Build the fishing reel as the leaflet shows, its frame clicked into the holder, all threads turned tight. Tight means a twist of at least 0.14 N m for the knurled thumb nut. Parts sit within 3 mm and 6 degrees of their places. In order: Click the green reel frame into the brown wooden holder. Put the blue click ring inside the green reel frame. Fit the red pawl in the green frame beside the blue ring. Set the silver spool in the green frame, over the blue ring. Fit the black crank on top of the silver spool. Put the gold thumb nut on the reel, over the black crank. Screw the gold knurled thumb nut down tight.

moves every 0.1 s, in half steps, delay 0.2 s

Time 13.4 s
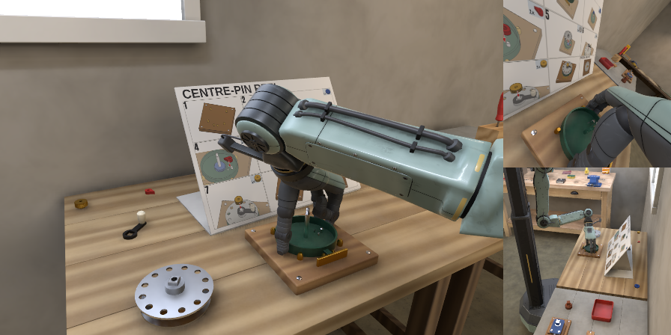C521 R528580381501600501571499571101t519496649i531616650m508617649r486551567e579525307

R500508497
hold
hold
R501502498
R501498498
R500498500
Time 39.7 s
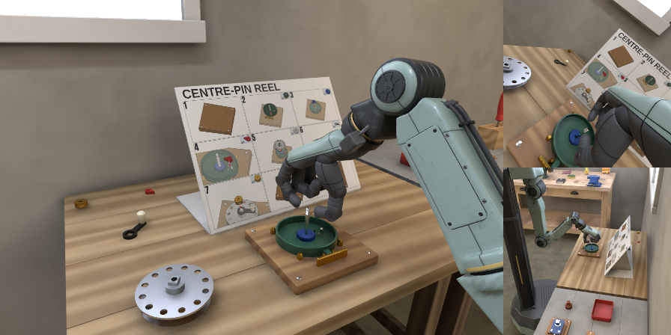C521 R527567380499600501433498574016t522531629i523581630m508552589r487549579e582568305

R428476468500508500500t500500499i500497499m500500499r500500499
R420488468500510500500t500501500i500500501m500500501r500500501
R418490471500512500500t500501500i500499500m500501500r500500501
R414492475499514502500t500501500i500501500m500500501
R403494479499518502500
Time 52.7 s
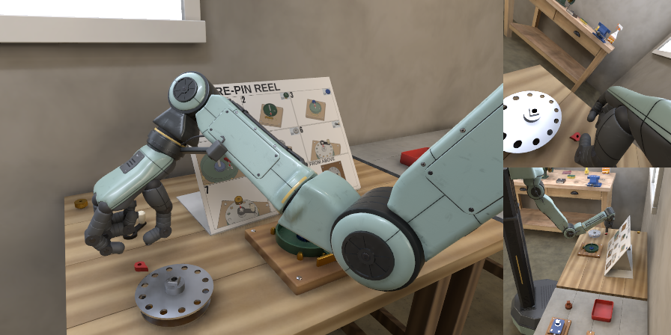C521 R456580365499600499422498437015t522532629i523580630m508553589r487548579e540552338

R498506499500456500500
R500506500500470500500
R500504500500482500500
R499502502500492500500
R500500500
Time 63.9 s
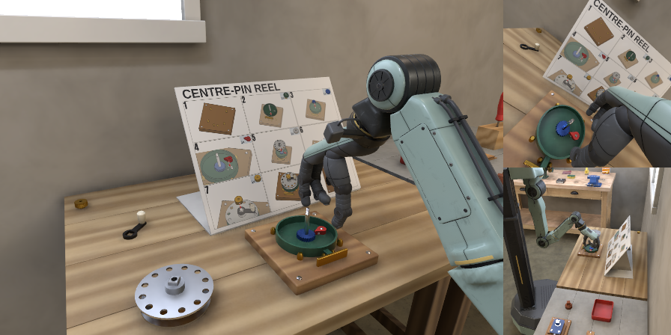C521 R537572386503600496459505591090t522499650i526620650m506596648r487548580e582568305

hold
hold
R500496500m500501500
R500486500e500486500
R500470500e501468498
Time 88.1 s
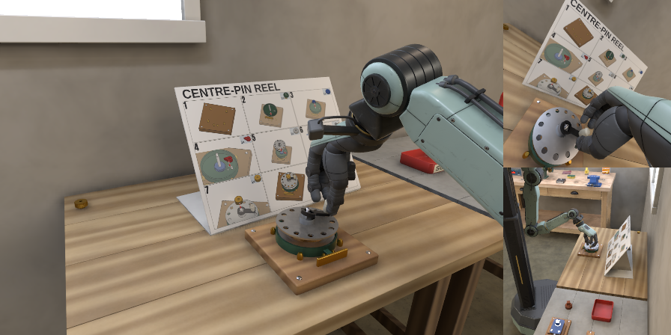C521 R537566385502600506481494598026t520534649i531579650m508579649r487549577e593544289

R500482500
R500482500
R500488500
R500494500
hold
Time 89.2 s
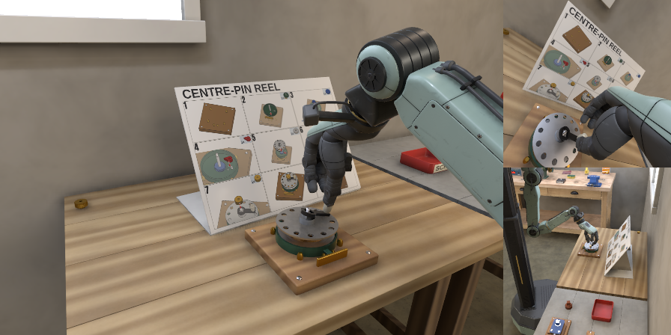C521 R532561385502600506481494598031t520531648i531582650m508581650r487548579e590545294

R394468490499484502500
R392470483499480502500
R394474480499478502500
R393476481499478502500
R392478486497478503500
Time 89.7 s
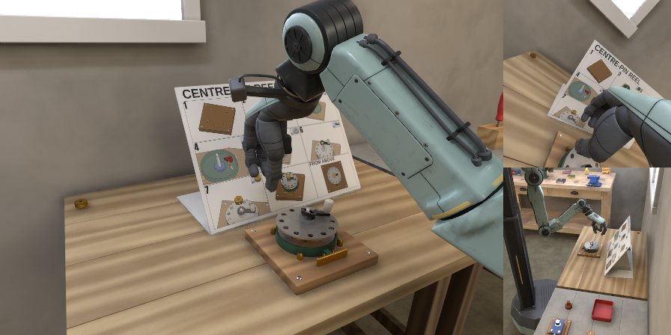C521 R504553382501600506466495594036t520529649i531584650m508583650r487548579e574545309

R391478490497480503500
R390480497499480502500
R391482509499478502500
R392486520499478502500
R395488532500478503500
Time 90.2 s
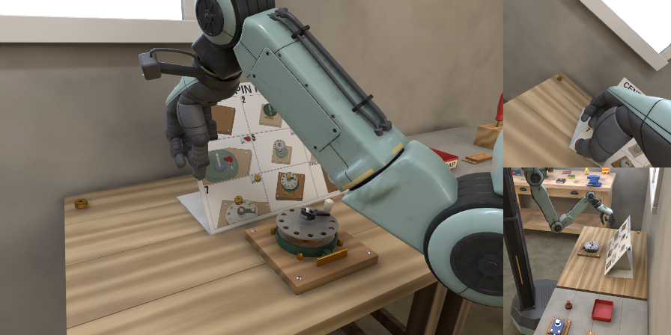C521 R476547380500600505449496586036t520529649i531584650m508583650r487548579e558541317

R399490543499478504500
R404494553497480503500
R408496564500480503500
R412498568500480503500
R419502566499480504500
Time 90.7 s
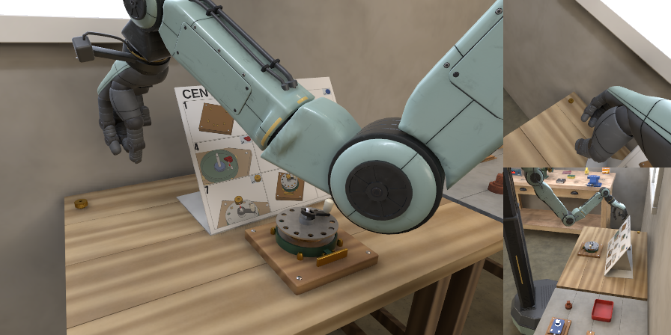C521 R445545393499600504431497572036t520529649i531584650m508584650r487548579e534528332

R426504564499482504500
R436506558500484503500
R441506552502486504500
R443508546502488504500
R448508540500492503500
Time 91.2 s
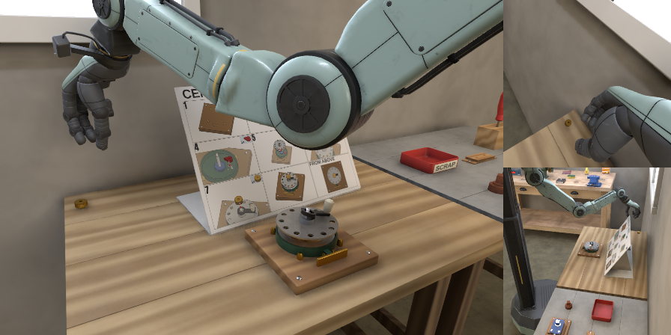C521 R426546407499600502421498561036t520529649i531584650m508584650r487548579e522515344

R453508534500494503500
R456508528
R464506522503498503500
R473506514
R485506508
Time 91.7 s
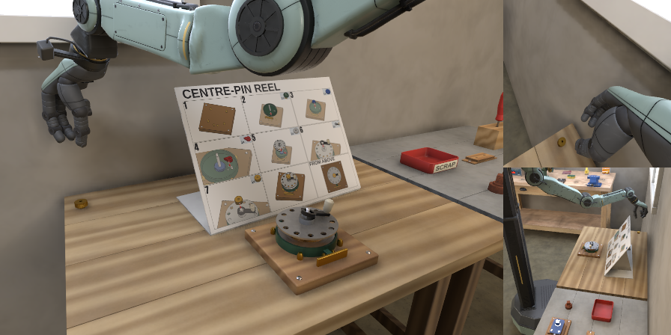C521 R411547416498600501417498555036t520529649i531584650m508584650r487548579e512497353

hold
R502500504
hold
hold
R500506500
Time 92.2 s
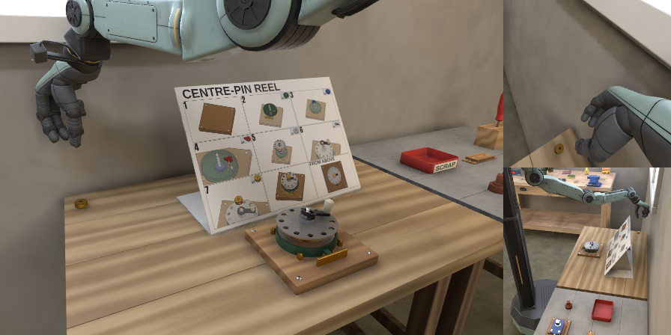C521 R408548417497600502416496555036t520529649i531584650m508584650r487548579e508490354

R500516500e499512502
R500530500e499526502
R500542500e499534502
R499542502e499534502
R500538500e499536502
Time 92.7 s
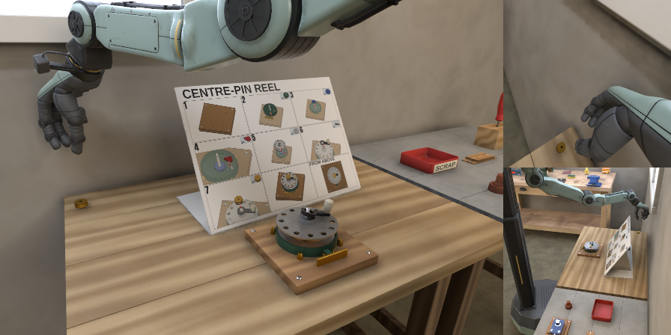C521 R408553417497600502416496555036t520529649i531584650m508584650r487548579e508493354

R500536500e500536500
R500536500e500536500
R500536500e500538500
R500536500e500538500
R500536500e500538500
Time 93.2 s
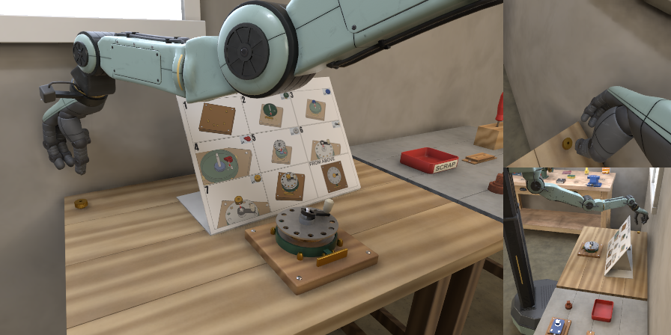C521 R408564417497600502417496555036t520529649i531584650m508584650r487548579e508503354

R500536500e500538500
R502536501e500538500
R502534501e502538501
R501526498e500538500
R501514498e500526500
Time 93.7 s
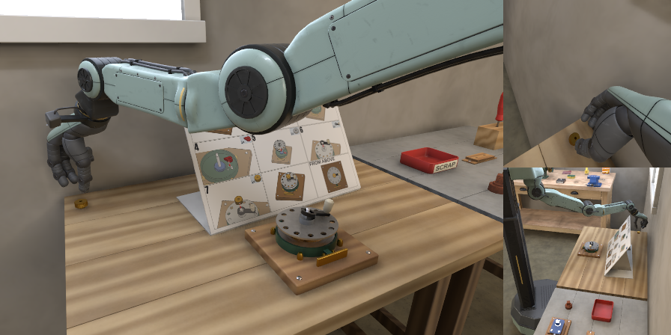C521 R408575417497600502417496555036t520529649i531584650m508584650r487548579e508514354

Re499510502
R500498500
hold
hold
R500518500498500499500
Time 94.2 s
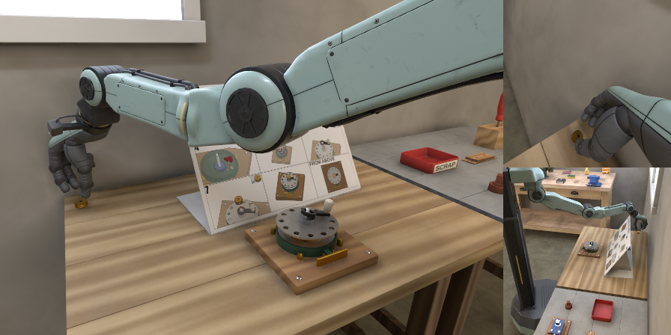C521 R408577417497600502417496555036t520529649i531584650m508584650r487548579e509519354

R501534498
R501534498
R500526500
R500512500
hold
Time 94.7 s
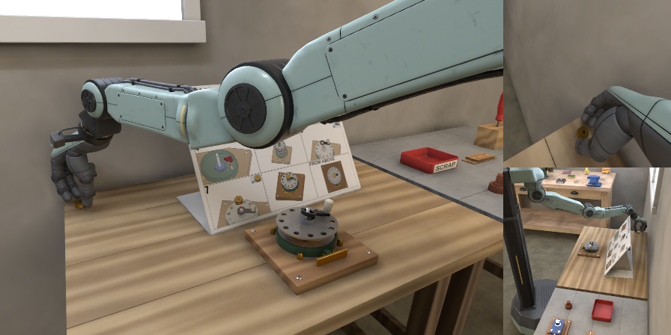C521 R408584417498600502416497555036t520529649i531584650m508584650r487548579e508518355

hold
Rt500505500i500497500m500497500
Rt500506500i500495500m500495500
Rt500506500
Rt500505500i500495500m500495500
Rt500504500i500495500m500495500
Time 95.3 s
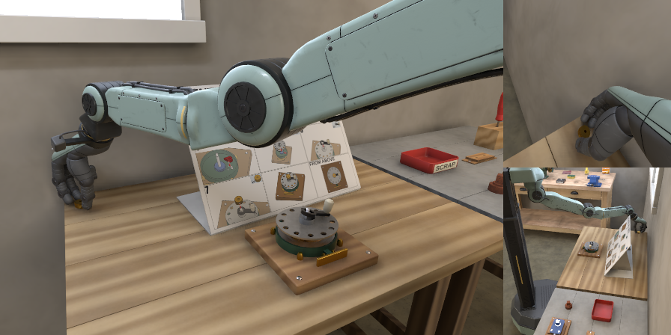C521 R409584417497600502416497555029t520533649i531581650m508581650r487548579e508518355

Rt499504500i500495500m500495500
Rt499499500i500495500m500501500
Ri499495500m500501500
Rt500504499i499500500m500498499
Rt501509498i499499499m500496499r500500499
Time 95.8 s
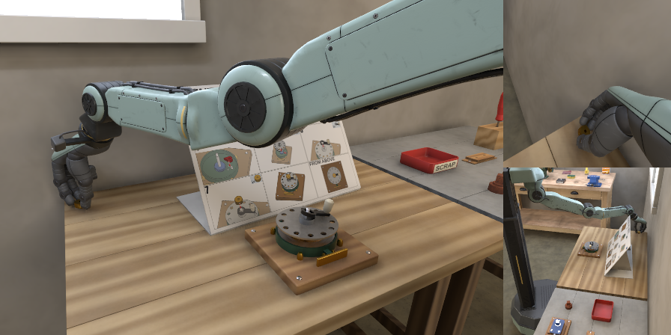C521 R409584417497600502416497555020t519536649i531573650m508577650r487548579e508518355

Rr500500496
Rm500496499
R500498500i500497499r500500496
R500492500r500500497
R500484500r500500497
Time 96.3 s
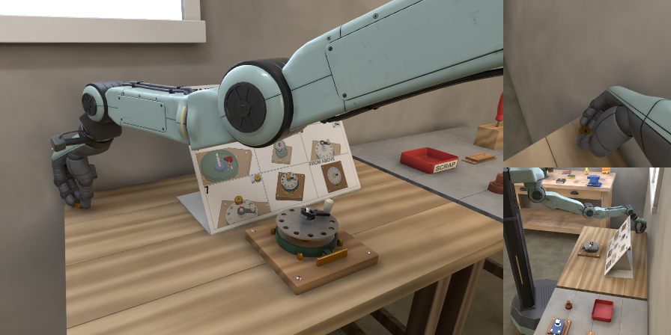C521 R409584417497600502416497555018t519538649i531574650m508576650r487548575e508518355

R500480500r500501497
R500476500
R500472500
R500472500r500501498
R500480500
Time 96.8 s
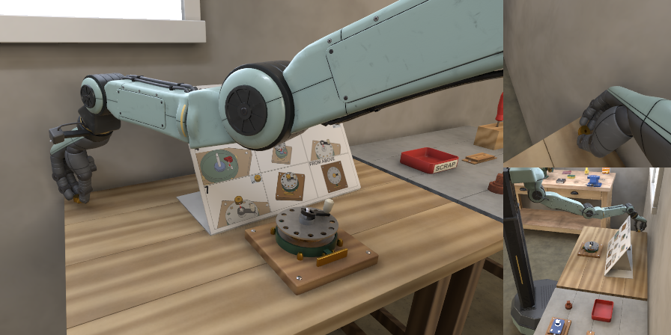C521 R409580417497600502417497555018t519537649i531573650m508576650r487549571e508519354

R500488500
hold
hold
hold
R502496501
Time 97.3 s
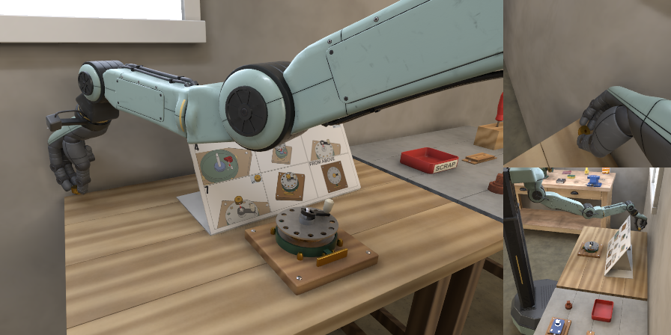C521 R408575417498600502416497555018t519537649i531573650m508576650r487550569e508519354

R502486501e502488501
R500472500e502472501
R500456500e500462500
R501448498e500460500
R500450500e500458500
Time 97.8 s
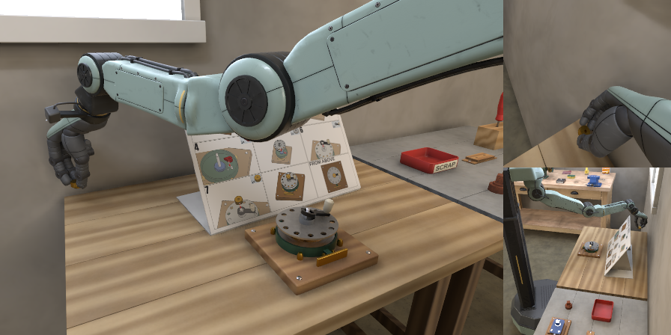C521 R409569417497600502416497555018t519537649i531573650m508576650r487550569e508514354

R500458500e500460500
R500464500e502462501
R500464500e502462501
R500464500e502462501
R500462500e502462501
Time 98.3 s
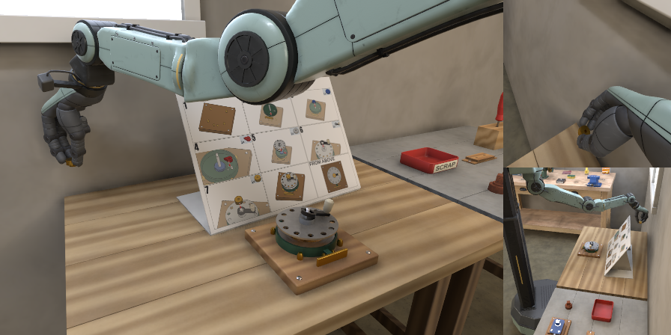C521 R409558417497600502416497555018t519537649i531573650m508576650r487550569e508505354

R501462498e502462501
R500462500e502460501
R500470500e500462500
R500482500t501507498m499495498e502472501
Re502488501
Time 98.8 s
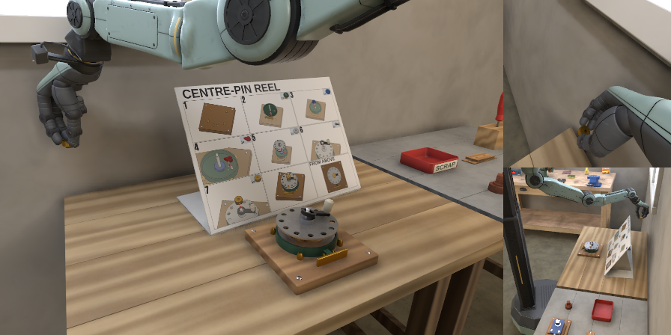C521 R408548417497600502416497555018t519537649i531573650m508576650r487550569e508494354

hold
hold
hold
hold
R519494493
R538492485500498500500
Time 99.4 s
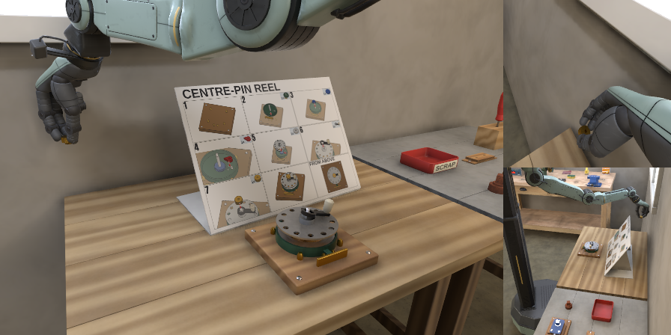C521 R408547417497600502416497555017t520538649i531573650m508576650r487550569e508490354

R549494478500496500500r500501500
R554492472500496500500t500508498i499497499m500495498r500501499
R557492466500494500500t500509498m500494498
R558492465498492499500
R566494458498492499500r500500499
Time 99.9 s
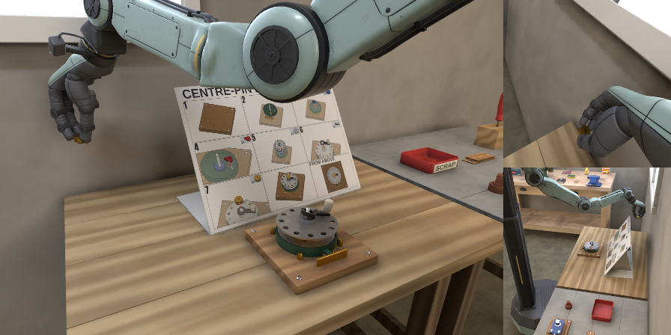C521 R420545412497600502415496553017t520538649i531573650m508575650r487551569e519509349

R574494452500490497500
R583496447500488497500
R590498442500486497500
R598504441500484497500
R600508445500484497500
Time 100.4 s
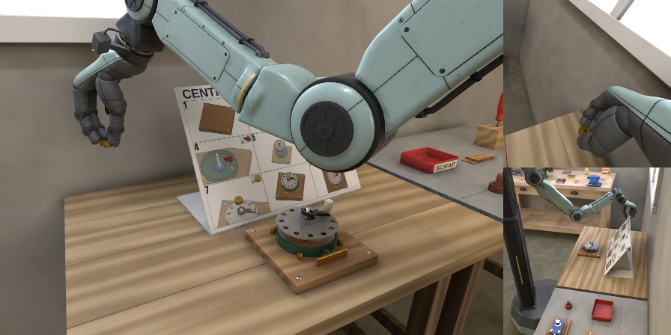C521 R438543401497600503411496546017t520538649i531573650m508575650r487551568e531522342

R604510454498484499500
R606512460498484499500
R609516469500486497500
R610520477500486497500
R611522486500484497500
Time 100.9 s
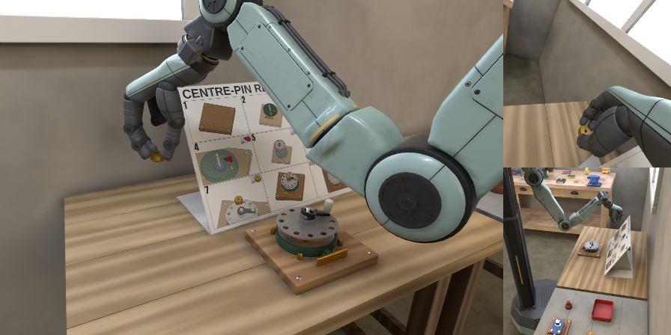C521 R466545387496600504405495532017t520538649i531573650m508575650r487551568e551537331

R611524491500484497500
R612526494500486497500
R612528497500486497500
R609530497501486498500
R608532496501486498500
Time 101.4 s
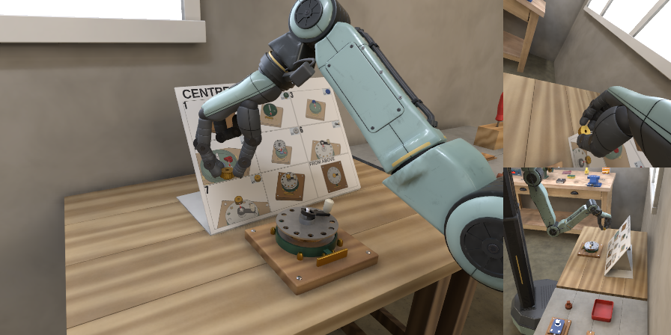C521 R500552383496600505402495518017t520538649i531573650m508575650r487551568e573544319

R596532494500488497500
R580530491498492499500
R557522490t499509498
R536514491500498497500
R519508495
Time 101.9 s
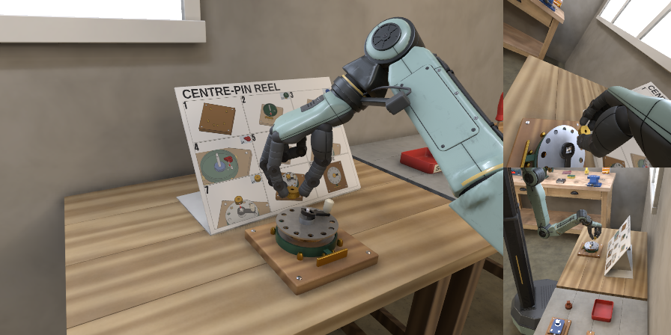C521 R525560381495600505400494508017t520538649i531573650m508575650r487551568e581546308

hold
hold
hold
hold
hold
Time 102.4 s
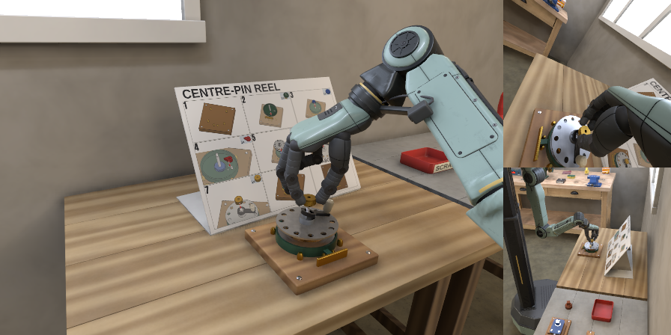C521 R529562380496600505400496507017t519538649i531573650m508575650r487551568e582546307

hold
R500502500
R500504497
R500506497501500498500
R500508497
R500510500
R500512500
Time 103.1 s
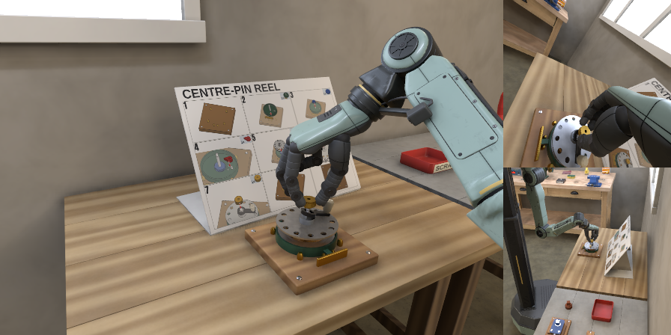C521 R529563380497600505400496507017t519538649i531573650m508575650r487551568e582546307

hold
hold
hold
R500502500500532500500
R497502500500564500500
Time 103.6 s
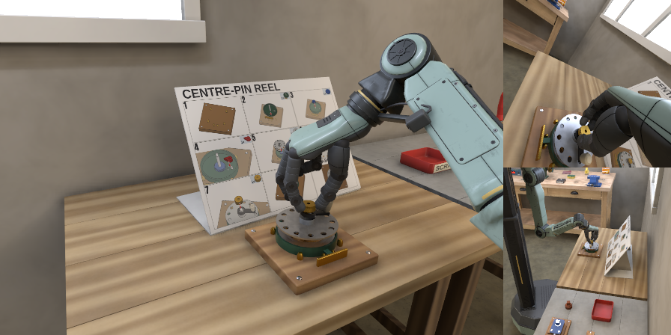C521 R529565380497600506400496507017t519538649i531573650m508575650r487551568e582546305

R497500497500570500500
R497500500500568500500
R497502500502564501500t501508498m500493497
R499502502503560500500
R499500502501558498500
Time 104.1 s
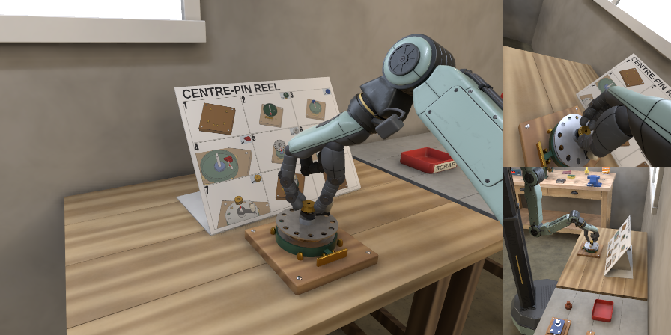C521 R528565380500600505416497554017t518538649i531573649m508576650r487551568e587546294

R497500500500558500500
R499502502502558501500
R499502502501560498500
R499500502501562498500
R499502502500566500500
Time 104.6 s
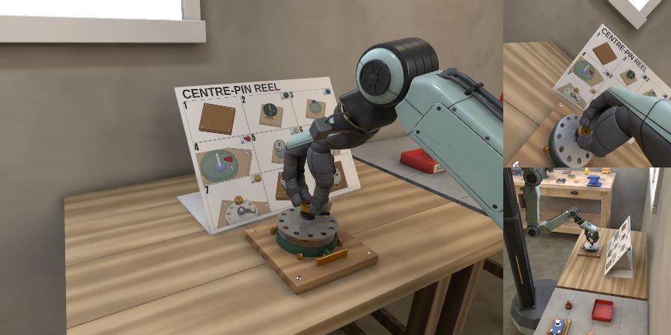C521 R528565380503600505464496593017t518538649i531573649m508575650r487551568e592545293

R499502502500570500500
R499500502500556500500
R500500500498526499500
R500500500
hold
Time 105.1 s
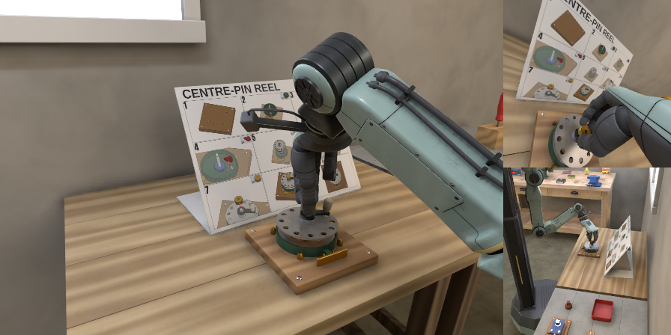C521 R528565380505600503519496598017t518538649i531573649m508575650r487551568e585546301

hold
Rt501504499i500499500m500497499
Rt499500500i500499500m500499500
Rt500499500i500501500m500501500
hold
Rt500499500i500501500m500501500
Rt500499500i500502500m500501500
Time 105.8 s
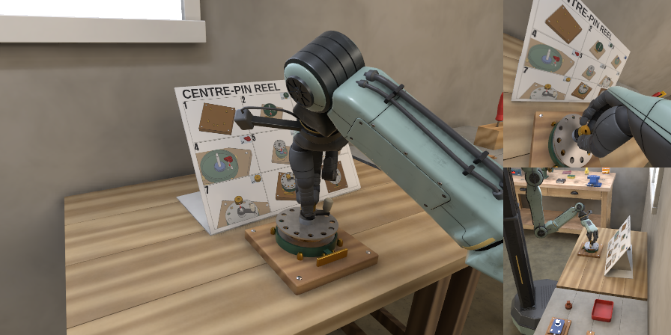C521 R528565380506600502520497598021t518536649i531575650m508577650r487551568e584546302

Rt500496500i500504500m500504500
Rt500497500
Rm500501500r500499503
Rt501499500m500499500r500499506
R502496501500500503500t501500500r500499506
R504490501498500506500r500499507
R504488501496500507500r500499506
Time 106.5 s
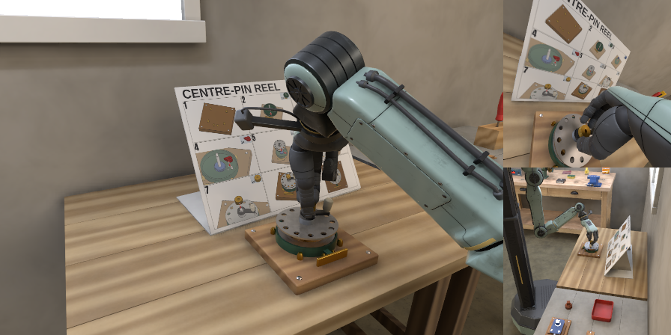C521 R528565380506600502520497598027t518533649i531579650m508580650r487550571e584546302

R503490503496500507500r500499504
R502494501r500499502
hold
R500498500
hold
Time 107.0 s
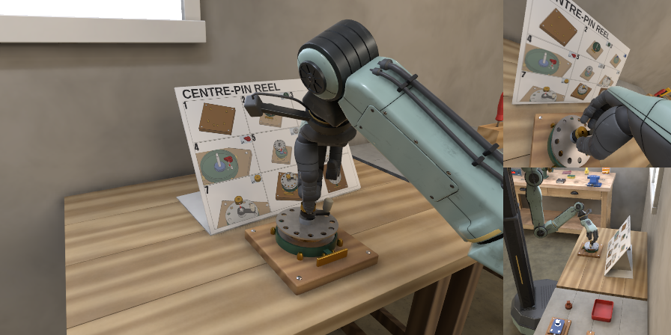C521 R528562380500600500520500598027t519533649i531579650m508579650r487548579e584546301

hold
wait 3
R500500500499468502500t501505500i500497500m500496500
R500500500499438502500t501506500i500496500m500495500
R501500498502430501500i500495500m500495500
R501500498502432501500t500503499i500499500m500499499
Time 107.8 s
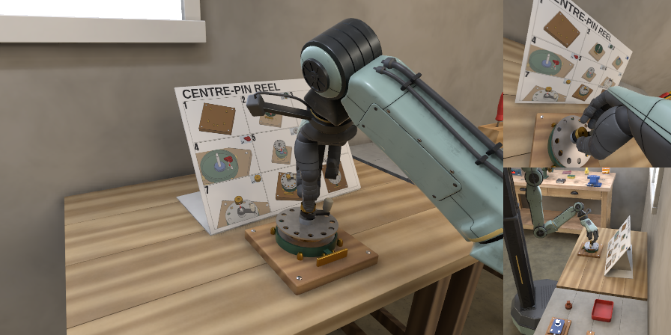C521 R528562380500600499510501600025t519534649i531578650m508578650r487548579e586546300

R500500500502436501500t500506498i499498499m500497499r500500498
R500500500500438500500t500501500i499500500m500499500r500500501
R502500501499438502500t500503500i500498500m500498500r500501500
R502500501500438503500t500505499i500497500m500497499r500500497
R500500500502436501500t500498500i501500500m500500501r500500499
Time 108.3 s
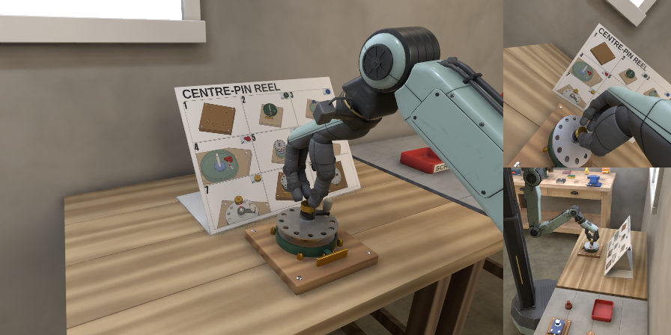C521 R528562380501600500448500586012t520542648i530574649m508573649r487548579e589546294

R500500500500430500500t500496501i500501501m500501501r500500502
R500500500498426499500
R500500500498418499500
R502500501499424502500
R502500501499456502500
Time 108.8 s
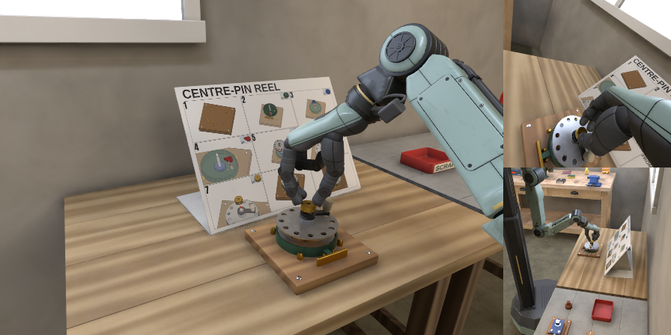C521 R528562380500600501404500529014t520540649i530573650m508573650r487549580e582546307

hold
hold
hold
R500508500
R499516502498506499500
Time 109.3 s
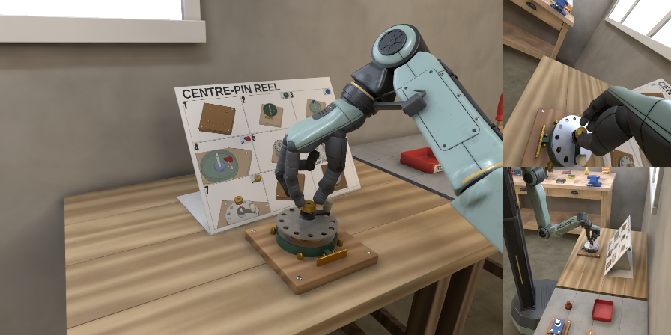C521 R528562380499600500400499501014t520540649i530573651m508573650r487549580e580546312

R500512500498538499500
R498508499500570500500i500499499
R498508499500578500500
R500508497500574500500
R500508500501570498500
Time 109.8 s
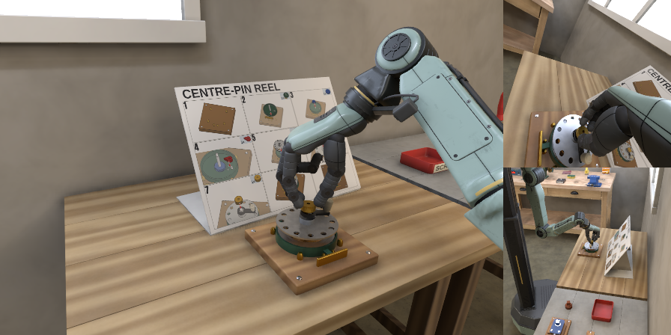C521 R528563380500600500404500528015t518539649i530573650m508573650r487549580e582546305

R500506500501566498500
R498506499502564501500t503502500
R498506499502564501500i500499500m500499499
R500506500500564500500
R500506500500564500500t503503499
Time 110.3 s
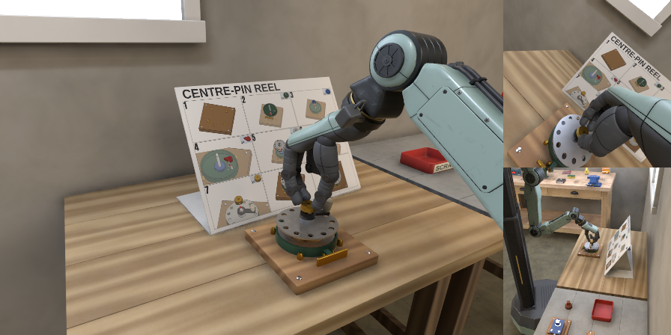C521 R528564380500600499442500581016t518538649i531573650m508573650r487549580e588546293

R498506499501566498500t503504499i500499500
R498504499501568498500m501498500
R500504500500566500500t503504500
R499498502500544500500
R497490500500514497500t503504499
